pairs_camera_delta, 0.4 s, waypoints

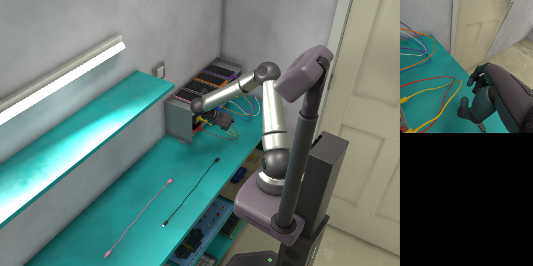R 108 -40 1942, -1 44 90, 100 -1 1, 14, tips 17 27 106, 18 68 107, 6 44 74, -10 41 66, -22 39 59. Base. Camera 2165, 1 -77 -64

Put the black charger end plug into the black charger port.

position x=-36 y=+164 z=-9 rotation rx=+1.4 ry=+22.4 rz=+18.7 grip=+1 thumb thumb_x=+0 thumb_y=+0 thumb_z=+0 middle middle_x=+0 middle_y=+0 middle_z=-1 ring ring_x=+0 ring_y=+0 ring_z=+0 little little_x=+0 little_y=+0 little_z=-1 | base forward=+0 left=+0 turn_left=+0.0
